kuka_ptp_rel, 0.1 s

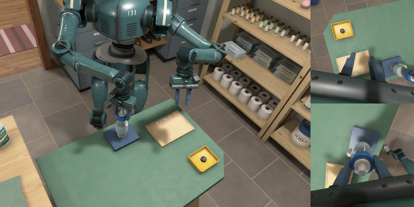R joints 81 -1 -84 66 -101 91 -89, 496 61 173, 1 0 -100, -42 -91 0, 53. L joints 63 57 -45 111 -116 101 50, 496 313 284, 37 7 -93, 17 -99 -1, 34. Torso joints 449. Base. Camera 1240 127 1038, -69 7 -72, -2 99 11

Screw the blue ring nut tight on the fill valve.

R: PTP_REL {A1 -0.28, A2 -0.05, A3 0.43, A4 -0.02, A5 -0.44, A6 0.32, A7 11.97}
R: GRIP(43.0)
